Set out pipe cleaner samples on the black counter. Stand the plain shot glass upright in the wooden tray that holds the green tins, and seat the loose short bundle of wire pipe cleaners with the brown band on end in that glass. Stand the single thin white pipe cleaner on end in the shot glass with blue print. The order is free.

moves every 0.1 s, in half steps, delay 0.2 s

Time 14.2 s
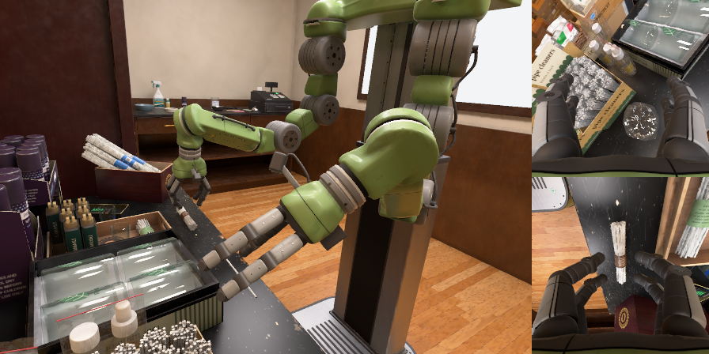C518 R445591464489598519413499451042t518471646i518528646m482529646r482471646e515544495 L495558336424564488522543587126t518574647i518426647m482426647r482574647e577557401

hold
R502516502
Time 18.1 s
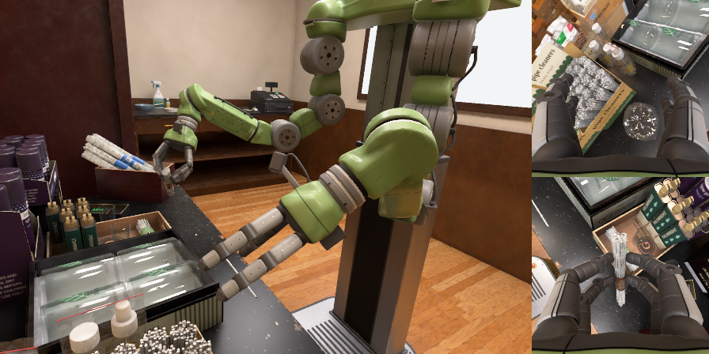C518 R434568452480578441402479504014t518485645i518515644m482514645r482485645e517544507 L495558336424564488522543587126t518574647i518426647m482426647r482574647e577557401

R457486451453524501500
R455492449451524501500
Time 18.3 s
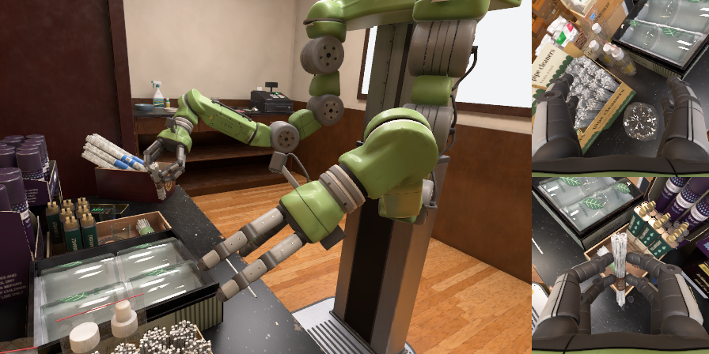C518 R429565446475567430403481516014t518485645i518515644m482514645r482485645e516546507 L495558336424564488522543587126t518574647i518426647m482426647r482574647e577557401

R455498449451524501500
R459506451455522502500
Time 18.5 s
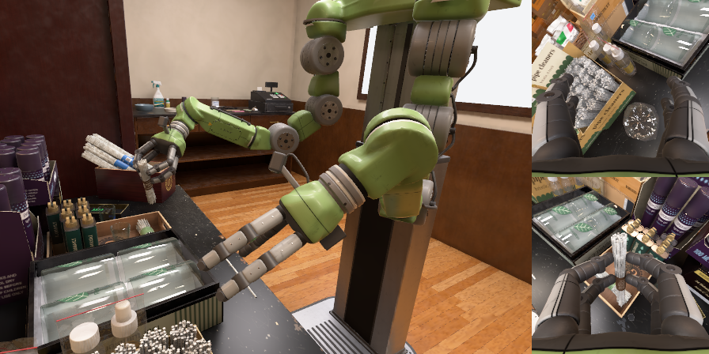C518 R423563440468554422405485528014t518485645i518515644m482514645r482485645e516548507 L495558336424564488522543587126t518574647i518426647m482426647r482574647e577557401

R464514456459520502500
R472516468469516502500
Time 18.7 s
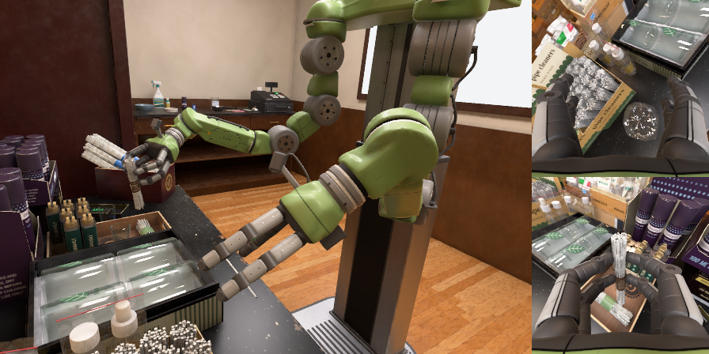C518 R418563435462539417408491538014t518485645i518515644m482514645r482485645e516549507 L495558336424564488522543587126t518574647i518426647m482426647r482574647e577557401

R483514479480512501500
R494508489490506501500
